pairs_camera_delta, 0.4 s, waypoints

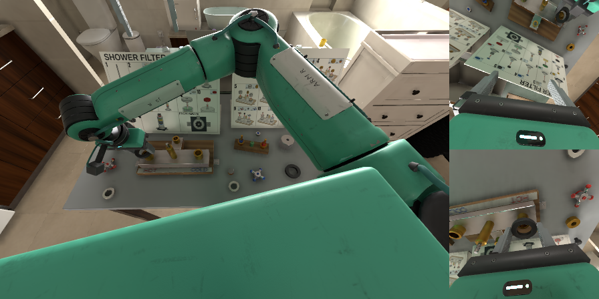R -275 2 500, 0 31 95, -100 1 0, 55. L -193 -325 400, 0 53 85, -97 20 -13, 110. Base. Camera 526, 0 -53 -85

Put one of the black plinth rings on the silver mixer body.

R: position x=+2 y=-1 z=+1 rotation rx=+0.0 ry=+0.1 rz=+0.1 grip=-10 | L: position x=+0 y=+0 z=+0 rotation rx=+0.0 ry=-0.1 rz=+0.0
